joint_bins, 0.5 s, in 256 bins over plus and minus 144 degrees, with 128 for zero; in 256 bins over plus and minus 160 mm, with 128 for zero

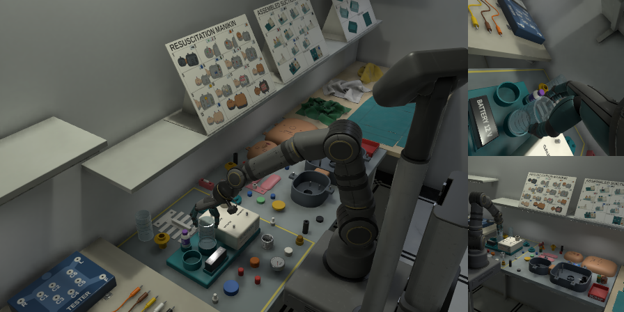R joints -28 9 -11 120 23 16 -27, 470 159 134, 0 0 -100, 91 42 0, 45, tips 13 10 105, 21 67 105, 5 68 105. Torso joints 516. Base. Camera -160 892 1018, 48 -68 -55, -82 -58 0

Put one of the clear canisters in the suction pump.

130 129 130 129 131 126 124 155 128 114 130 128 135 129 128 135 130 128 128 128 128
